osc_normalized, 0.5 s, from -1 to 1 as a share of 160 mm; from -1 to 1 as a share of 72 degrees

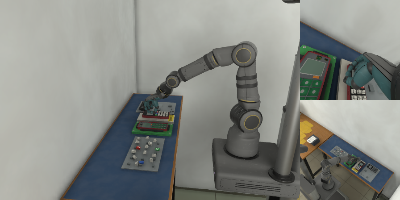R 480 -97 45, 6 8 -99, 90 -44 2, 0, tips 15 31 91, 16 45 92, 6 36 58. Base. Camera 277 1026 538, 17 -92 -35, -98 -18 0

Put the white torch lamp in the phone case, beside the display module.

[0.139, 0.270, -0.060, -0.056, -0.099, 0.242, 1.00, 0.000, 0.000, 0.000, 0.000, 0.000, 0.000, 0.000, 0.000, 0.000, 0.000, 0.000, 0.000]
